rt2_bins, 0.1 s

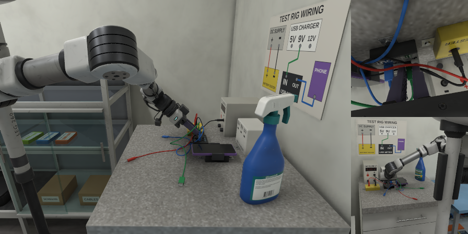R 771 287 49, 74 3 -67, -5 100 0, 11. Base. Camera 737 -463 373, -6 94 -34, 100 6 0

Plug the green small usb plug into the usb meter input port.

0 127 128 129 128 128 128 254 128 128 128
